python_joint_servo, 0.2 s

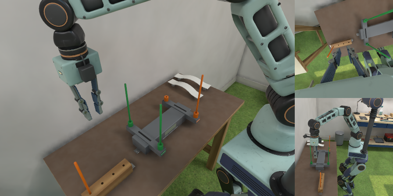R joints -43 32 14 72 -8 77 47, 381 439 337, 0 -1 -100, 16 -99 1, 26. Torso joints 323. Base. Camera -63 535 704, 65 -44 -62, -58 -81 -4
arm.servo_j([-0.743, 0.559, 0.246, 1.264, -0.136, 1.346, 0.827])
arm.gripper.move(0.026)
torso.move(0.323)
base.move(0.000, 0.000, 0.000)

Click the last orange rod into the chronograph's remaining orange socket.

arm.servo_j([-0.832, 0.620, 0.252, 1.192, -0.148, 1.354, 0.913])
